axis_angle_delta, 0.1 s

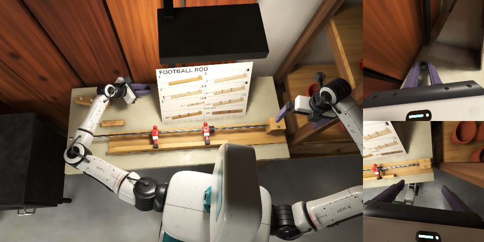R 414 -258 303, 0 0 -100, 0 -100 0, 128. L 566 395 36, 50 -50 -71, -71 -71 0, 28. Base. Camera 9 108 1216, 33 6 -94, 19 -98 0

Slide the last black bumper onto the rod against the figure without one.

right position: 0.0 0.0 0.0
left position: 0.0 0.0 2.5; rotation: 0.02 0.95 -0.30 0.2; gripper: 1.6
base: 0.0 0.0 0.0
